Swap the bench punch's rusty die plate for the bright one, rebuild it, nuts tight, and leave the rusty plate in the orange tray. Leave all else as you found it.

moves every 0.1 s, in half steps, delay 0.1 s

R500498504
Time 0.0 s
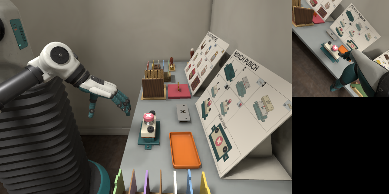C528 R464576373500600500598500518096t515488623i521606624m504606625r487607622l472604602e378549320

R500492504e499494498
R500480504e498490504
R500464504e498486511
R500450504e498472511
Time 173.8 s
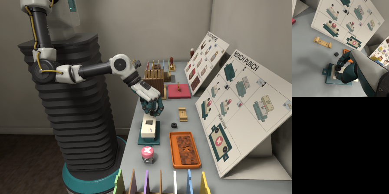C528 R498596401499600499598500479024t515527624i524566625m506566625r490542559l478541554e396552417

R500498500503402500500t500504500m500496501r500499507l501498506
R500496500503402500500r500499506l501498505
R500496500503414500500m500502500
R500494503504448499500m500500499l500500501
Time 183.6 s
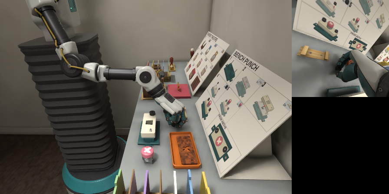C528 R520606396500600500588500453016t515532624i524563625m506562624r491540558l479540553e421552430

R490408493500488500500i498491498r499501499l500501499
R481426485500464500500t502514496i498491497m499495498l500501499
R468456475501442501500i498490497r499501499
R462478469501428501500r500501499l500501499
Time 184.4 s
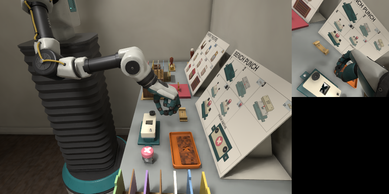C528 R510589387499600499598501520015t515532624i524563626m506561624r490543556l478542551e410539401

R458496462503420500500
R457496461503418500500
R460500464501420499500
R465504470501424499500
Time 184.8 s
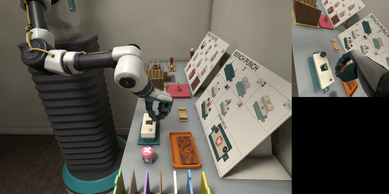C528 R502589380500600500573500568015t515532624i524563626m506561624r490543556l478542551e416530395

R472512480501440501500
R482518490501464501500
R487518498500486500500
R492508500500496500500
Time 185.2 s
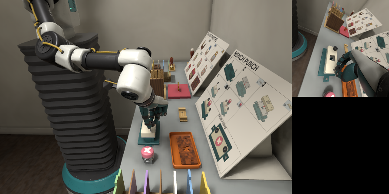C528 R497593376500600500545500589015t515532624i524563626m506561624r490543556l478542551e426528398

hold
hold
hold
hold
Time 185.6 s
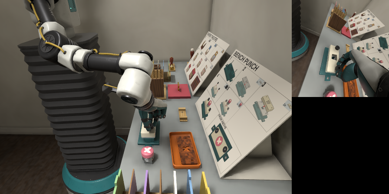C528 R497593375500600500545500589015t515532624i524563626m506561624r490543556l478542551e427528398

R498502504
R497506506
R497508506
R497506503
R497504503
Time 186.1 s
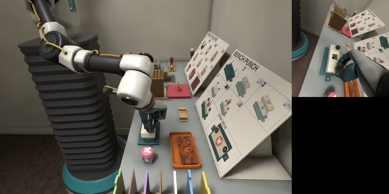C528 R497595376500600500545500589015t515532624i524563625m506561624r490543556l478542551e427528399

hold
hold
R496498501499530501500
R496498501499562501500
